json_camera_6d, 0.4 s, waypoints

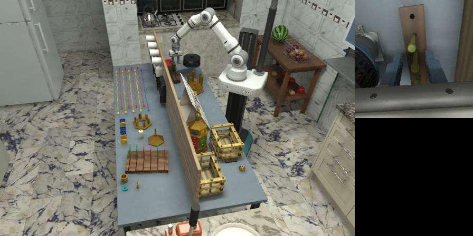R -15 -495 2452, 0 77 64, -98 13 -15, 34. Base. Camera 1369, 0 -77 -64
{"arm": {"position": [-0.015, -0.495, 2.452], "rotation": [0.196, 0.623, -0.757, -0.981, 0.126, -0.150], "gripper": 0.034}, "base": [0.000, 0.000, 0.000]}

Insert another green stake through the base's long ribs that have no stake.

{"arm": {"position": [-0.012, -0.465, 2.477], "rotation": [0.196, 0.623, -0.757, -0.981, 0.126, -0.150], "gripper": 0.034}, "base": [0.000, 0.000, 0.000]}
